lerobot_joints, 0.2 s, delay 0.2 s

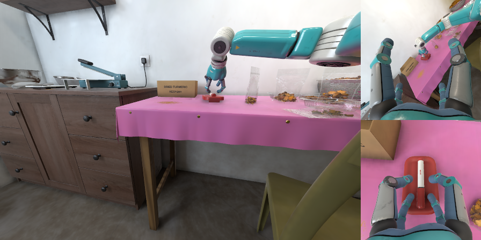R joints 60 80 -37 99 -130 85 25, 592 -523 66, 51 -44 -74, -86 -21 -47, 47, tips 0 -30 123, 30 0 123, 0 30 123, -30 0 123. L joints 71 33 -19 142 62 -62 127, 341 -18 281, 25 -97 -7, -97 -25 5, 126, tips 0 73 123, 73 0 123, 0 -73 123, -73 0 123. Torso joints 213. Camera 160 -50 91, 80 -51 -30, -54 -84 0
{"right_j1.pos": 59.5, "right_j2.pos": 80.1, "right_j3.pos": -37.0, "right_j4.pos": 99.0, "right_j5.pos": -130.5, "right_j6.pos": 85.4, "right_j7.pos": 25.4, "right_grip.pos": 37, "right_thumb_x.pos": 0.0, "right_thumb_y.pos": -30.3, "right_thumb_z.pos": 123.4, "right_index_x.pos": 30.1, "right_index_y.pos": 0.0, "right_index_z.pos": 123.0, "right_middle_x.pos": 0.0, "right_middle_y.pos": 30.0, "right_middle_z.pos": 123.0, "right_ring_x.pos": -30.1, "right_ring_y.pos": 0.0, "right_ring_z.pos": 123.0, "left_j1.pos": 70.9, "left_j2.pos": 33.5, "left_j3.pos": -19.0, "left_j4.pos": 141.7, "left_j5.pos": 61.7, "left_j6.pos": -62.0, "left_j7.pos": 126.6, "left_grip.pos": 100, "left_thumb_x.pos": 0.0, "left_thumb_y.pos": 72.7, "left_thumb_z.pos": 123.1, "left_index_x.pos": 72.8, "left_index_y.pos": 0.0, "left_index_z.pos": 123.1, "left_middle_x.pos": 0.0, "left_middle_y.pos": -72.8, "left_middle_z.pos": 123.1, "left_ring_x.pos": -72.8, "left_ring_y.pos": 0.0, "left_ring_z.pos": 123.1, "t1.pos": 212.6}

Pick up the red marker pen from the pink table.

{"right_j1.pos": 58.3, "right_j2.pos": 79.8, "right_j3.pos": -37.4, "right_j4.pos": 99.0, "right_j5.pos": -131.4, "right_j6.pos": 84.0, "right_j7.pos": 25.8, "right_grip.pos": 38, "right_thumb_x.pos": 0.0, "right_thumb_y.pos": -30.5, "right_thumb_z.pos": 123.5, "right_index_x.pos": 30.4, "right_index_y.pos": 0.0, "right_index_z.pos": 123.0, "right_middle_x.pos": 0.0, "right_middle_y.pos": 30.4, "right_middle_z.pos": 123.0, "right_ring_x.pos": -30.4, "right_ring_y.pos": 0.0, "right_ring_z.pos": 123.0, "left_j1.pos": 70.9, "left_j2.pos": 33.5, "left_j3.pos": -19.0, "left_j4.pos": 141.7, "left_j5.pos": 61.7, "left_j6.pos": -62.0, "left_j7.pos": 126.6, "left_grip.pos": 100, "left_thumb_x.pos": 0.0, "left_thumb_y.pos": 72.7, "left_thumb_z.pos": 123.1, "left_index_x.pos": 72.8, "left_index_y.pos": 0.0, "left_index_z.pos": 123.1, "left_middle_x.pos": 0.0, "left_middle_y.pos": -72.8, "left_middle_z.pos": 123.1, "left_ring_x.pos": -72.8, "left_ring_y.pos": 0.0, "left_ring_z.pos": 123.1, "t1.pos": 212.6}
